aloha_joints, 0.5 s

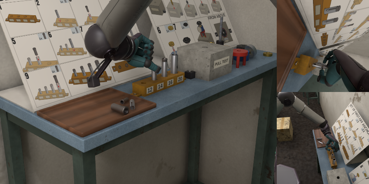R joints 7 52 0 87 101 -71 -111, 531 -271 62, -58 -64 -50, 71 -70 7, 12, tips 17 27 107, 18 66 108, 7 43 74, -10 41 64, -21 39 59. Torso joints 646. Camera 87 649 364, 45 -82 -34, -88 -48 0
[0.123, 0.913, -0.003, 1.511, 1.756, -1.244, -1.942, 0.13, 0.017, 0.027, 0.107, 0.018, 0.066, 0.108, 0.007, 0.043, 0.074, -0.010, 0.041, 0.064, -0.021, 0.039, 0.059, 0.646]

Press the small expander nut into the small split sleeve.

[0.108, 0.857, 0.004, 1.576, 1.763, -1.260, -1.930, 0.12, 0.017, 0.027, 0.107, 0.018, 0.066, 0.108, 0.007, 0.043, 0.074, -0.010, 0.040, 0.066, -0.021, 0.039, 0.060, 0.646]
